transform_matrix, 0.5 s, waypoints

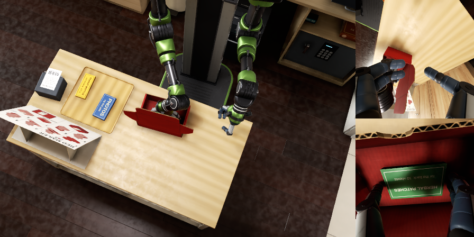R 454 -55 792, 5 0 -100, -4 100 0, 126, tips 0 -77 144, 12 75 146, -12 76 146. L 463 229 994, 16 -36 -92, 91 41 0, 35, tips 0 26 130, 12 -25 130, -12 -25 130. Base. Camera 1019 182 2548, -31 -9 -95, -32 95 1
right matrix: -0.998 -0.045 0.053 0.454 -0.045 0.999 0.000 -0.055 -0.053 -0.003 -0.999 0.792; gripper: 0.126; thumb: 0.000 -0.077 0.144; index: 0.012 0.075 0.146; middle: -0.012 0.076 0.146
left matrix: -0.380 0.911 0.158 0.463 0.839 0.412 -0.355 0.229 -0.389 -0.003 -0.921 0.994; gripper: 0.035; thumb: 0.000 0.026 0.130; index: 0.012 -0.025 0.130; middle: -0.012 -0.025 0.130
base: 0.000 0.000 0.000

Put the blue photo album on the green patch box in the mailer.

right matrix: -0.982 0.079 0.171 0.448 0.081 0.997 0.007 -0.109 -0.170 0.021 -0.985 0.886; thumb: 0.000 -0.077 0.145; index: 0.012 0.076 0.146
left matrix: -0.381 0.911 0.157 0.463 0.840 0.412 -0.354 0.229 -0.387 -0.002 -0.922 0.995; thumb: 0.000 0.027 0.129; index: 0.012 -0.026 0.130
